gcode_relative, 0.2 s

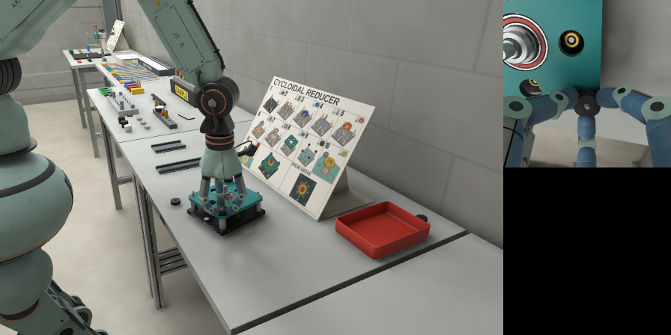R 321 -362 868, -1 1 -100, -51 -86 0, 20, tips 0 -18 146, 16 9 145, -16 9 146. Base. Camera -131 -946 1305, 62 67 -42, 73 -68 0

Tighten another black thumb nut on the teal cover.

G91 G1 X0.0 Y0.0 Z0.0 A-0.3 B-0.3 C8.0 S21.0
M100 (thumb) 0.0 -9.7 3.6
M100 (index) 10.5 5.7 4.6
M100 (middle) -10.3 6.6 4.7
